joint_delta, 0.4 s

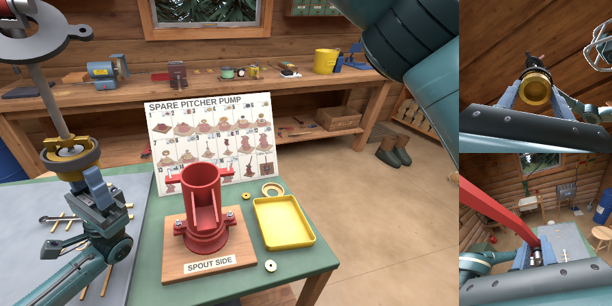R joints 119 9 -73 62 -38 63 -32, 435 150 561, -9 91 -41, 100 10 1, 21. L joints 30 31 -52 94 40 88 -3, 421 164 298, 0 -5 100, -67 -74 -4, 58. Torso joints 411. Base. Head -11 34. Camera 117 -17 507, 81 -16 -57, -20 -98 0

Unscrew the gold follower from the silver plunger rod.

R500503503503503497502479 L523515462503524516642490 B500500500 E500500
